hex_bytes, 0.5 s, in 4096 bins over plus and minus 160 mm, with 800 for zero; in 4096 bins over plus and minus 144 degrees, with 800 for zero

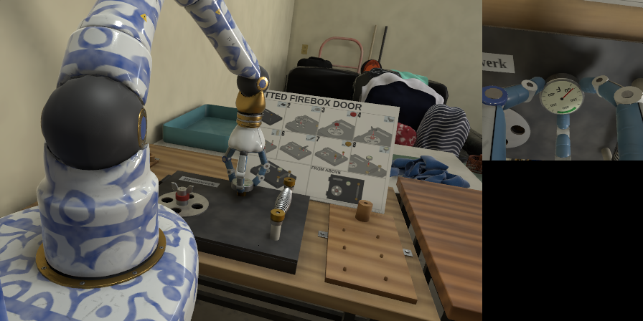R 36 356 791, 0 100 0, 77 0 -64, 49, tips 0 -33 146, 27 16 146, -28 17 146. Camera 414, 3 35 93, 100 -9 0

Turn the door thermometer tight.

801801804806802B46C37800800800800800800800800800
